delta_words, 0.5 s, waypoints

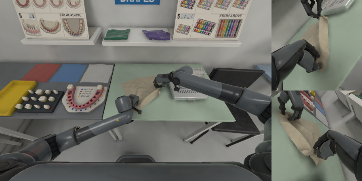R 167 559 472, 1 99 17, -90 -7 43, 0, tips 17 43 121, 24 57 124, 6 55 123, -14 43 57. L -7 625 348, 2 100 1, -35 1 -94, 20, tips 17 -25 123, 25 -62 125, 6 -62 124, -13 -40 64. Base. Head 0 52. Camera 1421, 0 79 62, 100 0 0

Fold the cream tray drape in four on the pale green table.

R right 0t501510496i499493498m500496498r500500500 L left 3 down 5 near 5 tipaway 1 close 3t500494500i500498500m500497501r500500502 B500500500
